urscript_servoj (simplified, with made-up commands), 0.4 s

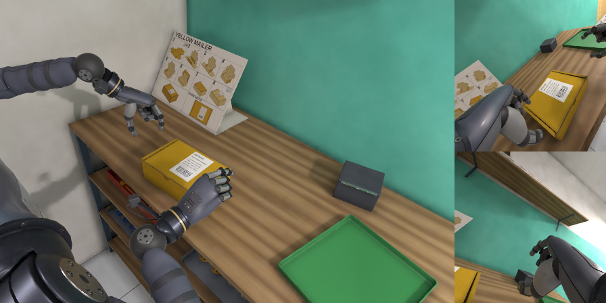R joints 25 30 -72 125 -65 -80 90, 491 -64 972, 90 6 -43, 44 -16 89, 39, tips 15 10 124, 15 84 125, 6 44 75, -10 40 66, -22 39 59. L joints 43 70 -38 124 74 -61 26, 483 237 987, 1 -20 -98, -91 40 -9, 39, tips 15 -10 124, 15 -84 126, 6 -44 74, -10 -41 66, -21 -39 60. Torso joints 677. Base. Camera 88 -434 1501, 59 53 -61, 70 -71 6
right: servoj([0.4361, 0.5185, -1.2497, 2.1830, -1.1399, -1.3945, 1.5624])
right: rq_move(151)
right: set_thumb([0.015, 0.010, 0.124])
right: set_index([0.015, 0.084, 0.125])
right: set_middle([0.006, 0.044, 0.075])
right: set_ring([-0.010, 0.040, 0.066])
right: set_little([-0.022, 0.039, 0.059])
left: servoj([0.7500, 1.2272, -0.6649, 2.1561, 1.2846, -1.0620, 0.4562])
left: rq_move(151)
left: set_thumb([0.015, -0.010, 0.124])
left: set_index([0.015, -0.084, 0.126])
left: set_middle([0.006, -0.044, 0.074])
left: set_ring([-0.010, -0.041, 0.066])
left: set_little([-0.021, -0.039, 0.060])
set_torso([0.677])
set_base([0.000, 0.000, 0.0000])

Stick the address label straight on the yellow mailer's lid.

right: rq_move(152)
right: set_little([-0.021, 0.039, 0.059])
left: servoj([0.6214, 1.5583, -0.5790, 2.1133, 1.6440, -0.8177, 0.1600])
left: set_thumb([0.015, -0.009, 0.124])
set_base([0.000, 0.000, -0.0001])
